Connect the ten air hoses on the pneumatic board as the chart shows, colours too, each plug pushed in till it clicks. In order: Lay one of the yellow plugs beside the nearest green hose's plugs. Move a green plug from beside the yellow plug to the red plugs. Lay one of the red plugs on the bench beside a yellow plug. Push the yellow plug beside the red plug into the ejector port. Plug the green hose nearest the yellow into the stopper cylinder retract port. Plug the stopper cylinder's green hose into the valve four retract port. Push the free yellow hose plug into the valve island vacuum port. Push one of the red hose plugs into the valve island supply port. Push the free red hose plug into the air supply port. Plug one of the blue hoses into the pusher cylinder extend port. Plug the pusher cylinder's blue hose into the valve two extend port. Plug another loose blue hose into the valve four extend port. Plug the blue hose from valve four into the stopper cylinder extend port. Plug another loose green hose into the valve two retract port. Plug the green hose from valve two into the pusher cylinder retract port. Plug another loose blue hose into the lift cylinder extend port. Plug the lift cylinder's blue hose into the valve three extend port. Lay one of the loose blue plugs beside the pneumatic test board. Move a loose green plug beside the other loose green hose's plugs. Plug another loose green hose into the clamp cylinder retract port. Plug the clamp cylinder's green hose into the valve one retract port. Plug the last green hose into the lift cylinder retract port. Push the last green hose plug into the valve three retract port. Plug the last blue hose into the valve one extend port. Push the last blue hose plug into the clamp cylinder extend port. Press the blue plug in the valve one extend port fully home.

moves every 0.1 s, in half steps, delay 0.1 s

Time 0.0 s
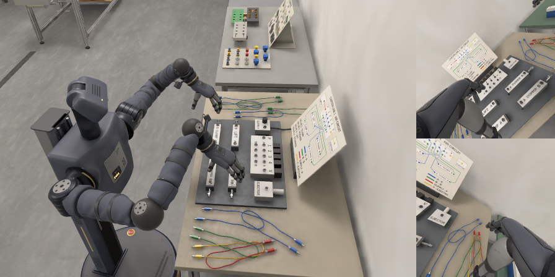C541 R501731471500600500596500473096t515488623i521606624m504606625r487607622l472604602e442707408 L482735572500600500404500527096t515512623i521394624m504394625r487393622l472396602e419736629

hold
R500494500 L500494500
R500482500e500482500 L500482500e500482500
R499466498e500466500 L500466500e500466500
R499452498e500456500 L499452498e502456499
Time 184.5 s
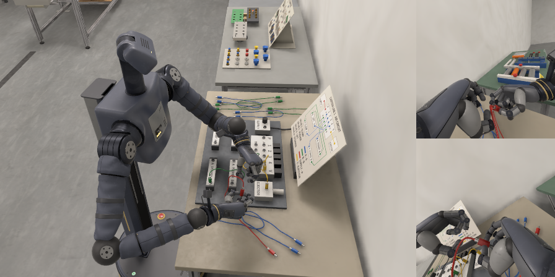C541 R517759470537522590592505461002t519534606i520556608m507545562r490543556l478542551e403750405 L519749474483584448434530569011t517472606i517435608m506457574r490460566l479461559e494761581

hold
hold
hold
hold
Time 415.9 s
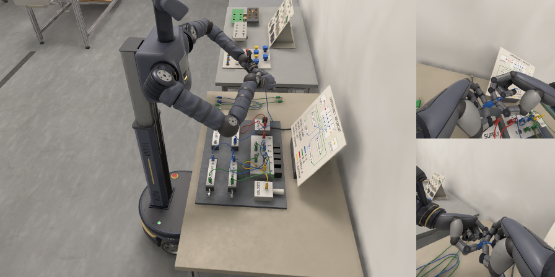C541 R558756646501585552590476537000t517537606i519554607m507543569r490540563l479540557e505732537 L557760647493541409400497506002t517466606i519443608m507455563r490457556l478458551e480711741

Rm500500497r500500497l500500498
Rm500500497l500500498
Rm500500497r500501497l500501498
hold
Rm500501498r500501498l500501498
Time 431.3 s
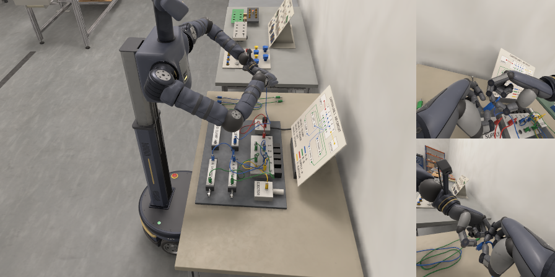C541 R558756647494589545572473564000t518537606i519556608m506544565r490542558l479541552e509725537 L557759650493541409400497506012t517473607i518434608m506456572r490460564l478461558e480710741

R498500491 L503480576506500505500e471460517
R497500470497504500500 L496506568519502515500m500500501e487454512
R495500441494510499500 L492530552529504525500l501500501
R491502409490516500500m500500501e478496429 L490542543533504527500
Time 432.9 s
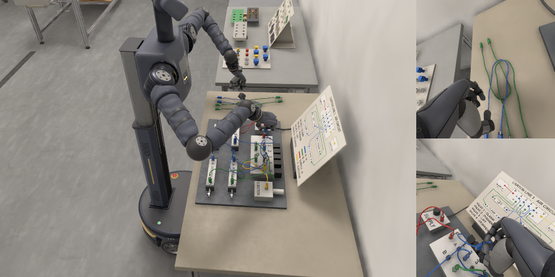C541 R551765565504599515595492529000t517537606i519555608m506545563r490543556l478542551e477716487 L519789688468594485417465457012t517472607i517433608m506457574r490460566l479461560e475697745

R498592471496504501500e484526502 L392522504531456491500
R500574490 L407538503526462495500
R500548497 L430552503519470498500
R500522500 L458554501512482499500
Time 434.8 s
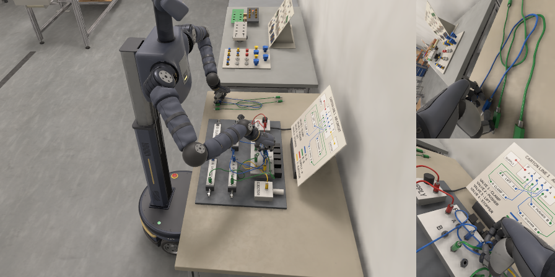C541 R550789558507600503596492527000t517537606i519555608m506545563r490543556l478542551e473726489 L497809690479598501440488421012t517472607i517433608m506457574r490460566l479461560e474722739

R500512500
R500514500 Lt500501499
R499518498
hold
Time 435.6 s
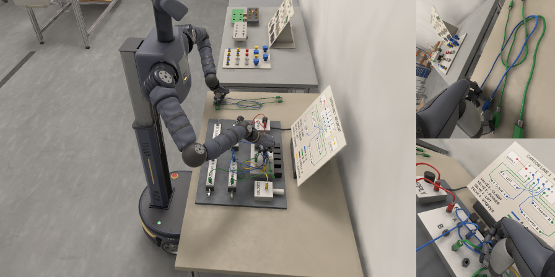C541 R550790558508600503596492527000t517537606i519555608m506545563r490543556l478542551e472727490 L497809689481598503440491421013t517473606i517433608m506457574r490460566l479461560e474724738

R495528496 Li501505500
R495532496i501491496 Lt501497500i501505500
R496534495 Li501505500
R496538495 Lt500497500i500505500
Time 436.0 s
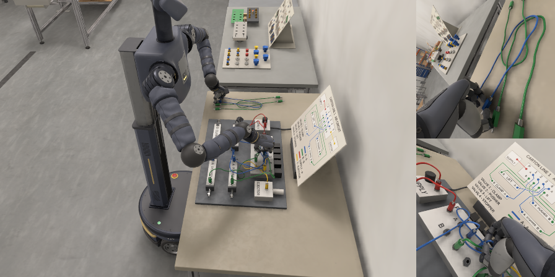C541 R550791558509600504596491527000t517538604i520556606m506545563r490543556l478542551e472727490 L496809690481598503440491421005t517469607i518440608m506457574r490460566l479461560e474725738

R495538494 Lt500500499i500502499
R494538495 L504502499t500498498i500503498m500500498r500500499l500500498
R496536495 Lm500500497r500500497
Lt501495498i501504498m500500497l500500497
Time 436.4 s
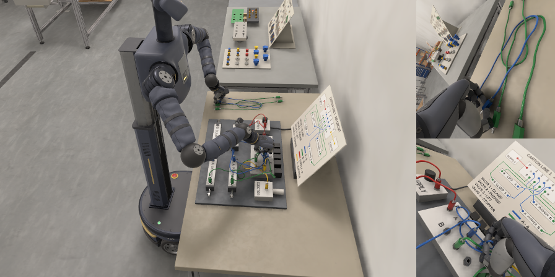C541 R550792558509600504596491527000t517538604i520556606m506545563r490543556l478542551e471728490 L496809690481598503440491421004t517468606i518442608m506456573r490460565l479461559e474725738

R498532497 Lm500500497r500500497
L504500499i501505498m500500497r500499498l500500498
R499532498 L504494499t501495498i501506498m500500497r500499498l500499498
R499530498 L504486499t500494497i501507497m500500497r500499498l500499498
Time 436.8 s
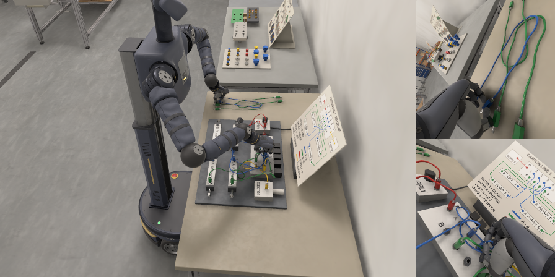C541 R550792558509600504596491527000t517537604i520556606m506545563r490543556l478542551e472728490 L496809690481598503440491421003t518467606i519442608m506456569r490459562l479460556e474725738

R499522498 L504474499
R499512498 L504466499t500492496i501508496m500499498r499499498l500499498
R500506500 L504464499
R500500500 L502466499t501491495i502509495m500499498r500499497l500499498
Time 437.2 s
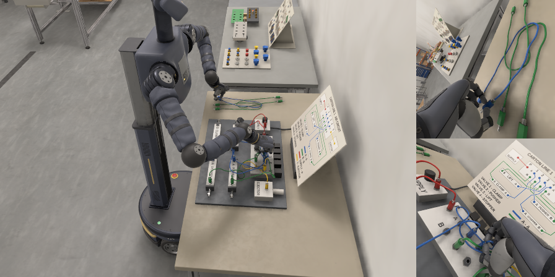C541 R550792558508600504596492527000t517537605i520555607m506545563r490543556l478542551e472728490 L497803690481598503440491421002t518467607i519443608m506456566r490458559l478459554e474722739

R500500500498500501500 L502478499
L500490500t500491495m500500498r500499498l500500498
hold
L500500500
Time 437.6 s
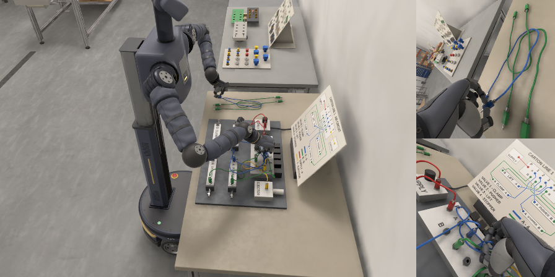C541 R550792558507600503596493527000t517537605i520555608m506545563r490543556l478542551e472727490 L497799689481598503440491421002t518467607i520443608m506455564r490457557l478458551e474719740

hold
hold
hold
Rt501507497i500493496 L512490486500496497500
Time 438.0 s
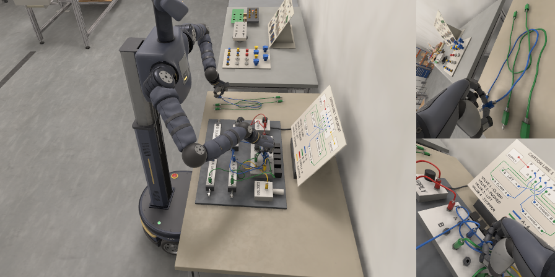C541 R550792558507600503596493527000t517537605i520555608m506545563r490543556l478542551e472727490 L497799689481598503440491421002t517466607i520443608m506455564r490457556l478459551e474719740

Rt501503499i500498498m500499505r500499502l500499501 L524480469500490493500
R502498499t500491501i498510500m500498508r500498506l501499504 L540470450500484490500e529552468
R502494499t500492501i499505500m500499506r500498508l501498505 L552472436498482487500t502494497i500507497m500500499r500499499e538564454
R502486499t500487500i498513500m500500503 L560508437494486489500t502495497i500506497
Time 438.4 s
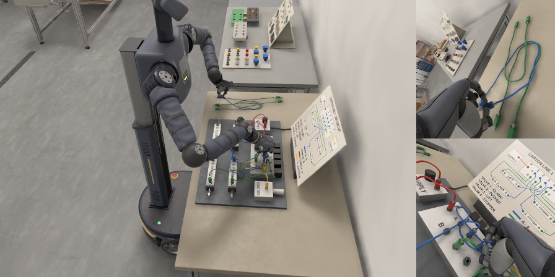C541 R550792558507600503596493527000t517536606i519558607m506543567r490542559l478541553e472727490 L502795683485599502445493417002t517466607i520443608m506455563r490457556l478459551e477726737

R500482500t499486501i498516500m500500503r500499504 L557544446495490494500
R498482501t497483508i497522511m500500504r500500502l500500502 L548540454500490493500t501493496i501507496
R498482501t498483515i498519517e506486495 L540518454501488492500e538538448
R500480500t499487514i499512513l500500502 L535510451501486492500t500492496i500508495e578506451
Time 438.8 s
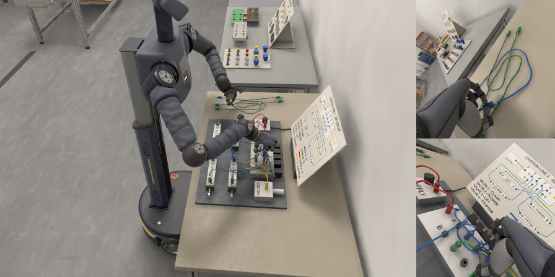C541 R550788558507600503596493527027t516518609i516577611m506543572r490540565l479540557e472726489 L514800671492600498453495412002t518466607i519443608m506455563r490456556l478458551e483739725

R502472499 L537516447503484490500i500508495e600488444
R500466500 L537524449504484489500i501509495e588490438
R500460500t500499501l500499501 L523530467502490493500t501491495e548500454
R498456501 L508532487500496497500
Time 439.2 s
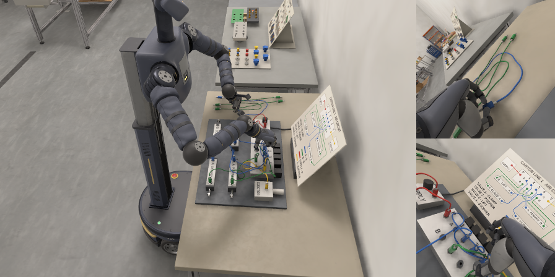C541 R550781558507600503596493527046t515506623i515589624m506543574r490540566l479540559e473722488 L523804659500600500464500407002t518467607i518443608m506455563r490456556l478458551e501740713

R498450501 L500522497
R494446499501502502500t500499500 L500508500500500500500
R481436485509508506500
R460428470519514508500
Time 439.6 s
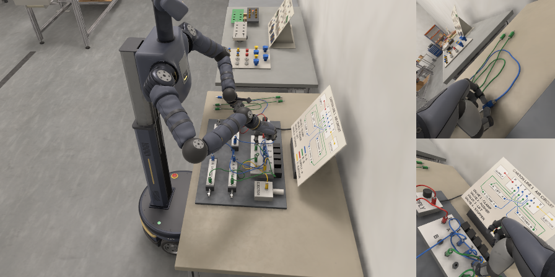C541 R550772558507600503596493526046t515505623i515589624m506543574r490540566l478539559e473718486 L524808658500600501465501406002t519467607i518443608m506455563r490456556l478458551e503741710

R441430459526518511500
R433440455528522511500t500502498i500496494
R437450457528522511500t501508491i501488483
R448460464524518509500t501511484i501489484
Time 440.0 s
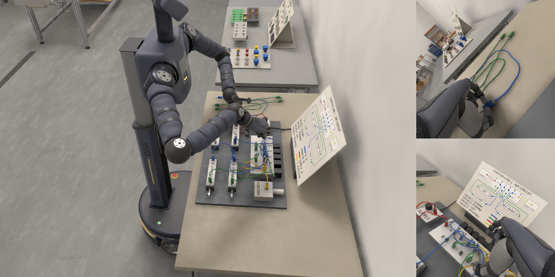C541 R537756549501597522599496510043t515506622i515585621m506543574r490540566l478539559e459709477 L524808658500600501465501406002t519467607i518443608m506455563r490456556l478458551e503741710

R462470473519512505500t501510486i502491490
R475480484512508503500t501509492i502491498
R487490492507504502500t501509497i501490500
R496498498t501510499i500495500 Lt499491495
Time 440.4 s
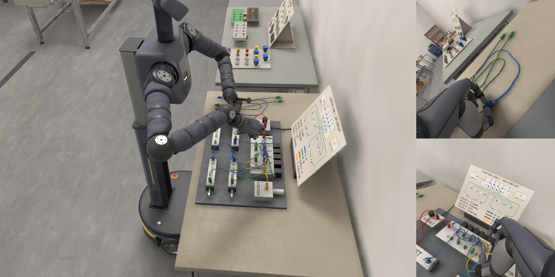C541 R529750545500594534600499501023t517519607i517571608m506543574r490540566l478539559e446701473 L524808658500600501465501406002t519467607i518443608m506455563r490456556l478458551e503741710

Rt500504500i499500500
Rt499499499i500498499m500500499r500500499l501500499
Rt499497500i500498500m500500501r499500500l501500500
Rt500502500r500500501
